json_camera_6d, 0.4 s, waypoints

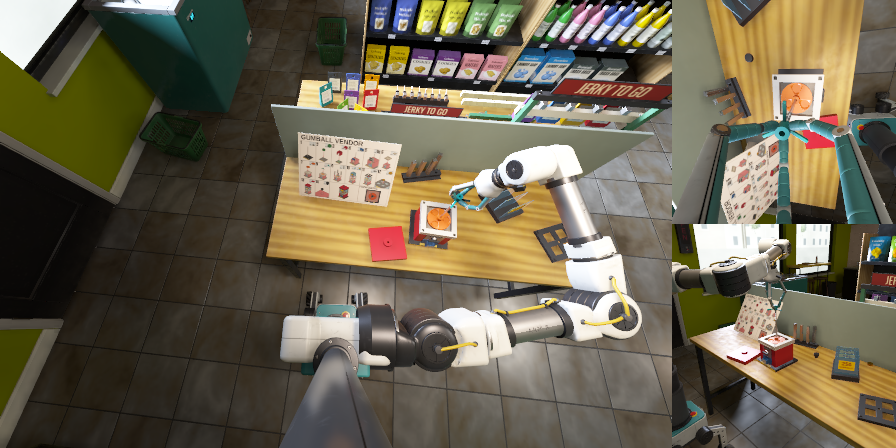R 432 -92 881, -7 15 99, -64 75 -16, 17, tips 0 -15 199, 13 7 199, -13 7 199. Base. Camera 1125, -1 -36 -93
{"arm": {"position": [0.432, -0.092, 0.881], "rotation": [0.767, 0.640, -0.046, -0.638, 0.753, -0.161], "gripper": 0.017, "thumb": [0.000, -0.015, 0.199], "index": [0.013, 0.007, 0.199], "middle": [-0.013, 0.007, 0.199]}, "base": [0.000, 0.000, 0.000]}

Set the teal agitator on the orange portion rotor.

{"arm": {"position": [0.433, -0.055, 0.975], "rotation": [0.769, 0.638, -0.051, -0.637, 0.755, -0.157], "gripper": 0.003, "thumb": [0.000, -0.003, 0.195], "index": [-0.002, -0.001, 0.193], "middle": [0.001, -0.002, 0.193]}, "base": [0.000, 0.000, 0.000]}
